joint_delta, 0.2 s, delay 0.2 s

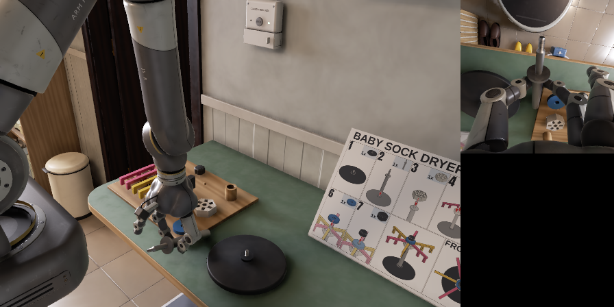R joints -1 35 7 137 -18 9 -75, 411 58 899, 2 3 -100, -10 99 3, 17, tips 0 -21 176, 30 101 173, 0 20 178, -30 101 174. Torso joints 877. Base. Camera -2 -524 1497, 63 62 -46, 70 -71 1

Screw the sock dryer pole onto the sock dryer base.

R543455548467490597458485t500503499i500505497m500495498r500506496 B500500500
